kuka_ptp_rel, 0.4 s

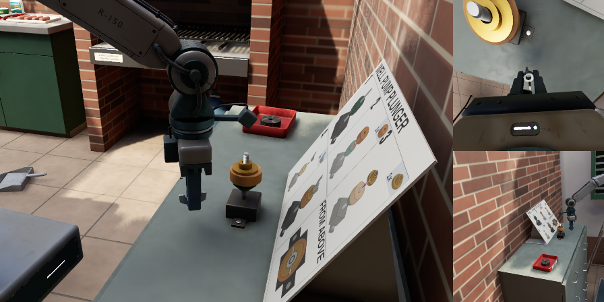R joints -23 12 6 114 -2 55 2, 432 197 58, 0 0 -100, 47 -89 0, 20. Torso joints 487. Camera 656 -344 432, -27 86 -44, 95 30 2

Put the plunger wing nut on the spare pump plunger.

PTP_REL {A1 -0.83, A2 -1.44, A3 1.15, A4 -9.64, A5 0.27, A6 11.26, A7 -0.45}
GRIP(0.1)
